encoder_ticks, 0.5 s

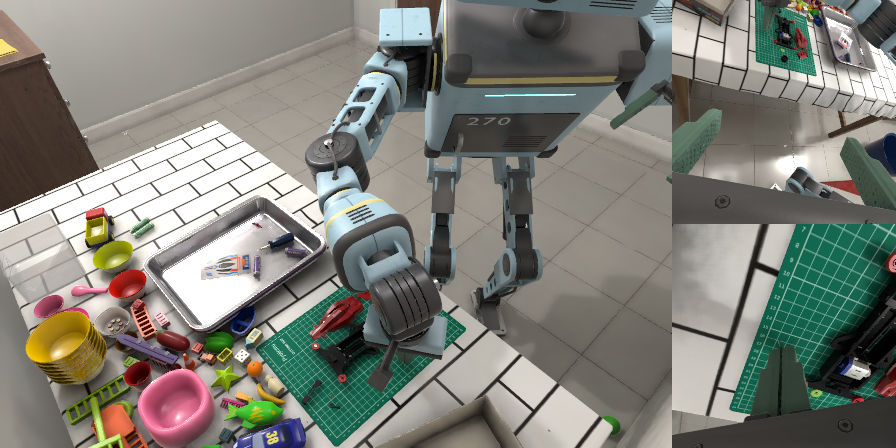R joints 117 24 -75 52 -95 103 37, 644 -244 31, -21 6 -98, -18 -98 -2, 0. L joints 30 137 19 136 6 24 -47, 401 124 262, 25 -75 -61, -83 -49 27, 110. Torso joints 274. Camera 1036 -285 691, -72 -10 -69, -8 99 -6
3374,2326,1196,2636,969,3225,2474,0,2388,3601,2261,3599,2112,2324,1508,110,274

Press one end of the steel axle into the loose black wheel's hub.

3325,2528,1244,3073,909,3070,2578,0,2388,3602,2262,3599,2112,2324,1508,110,274
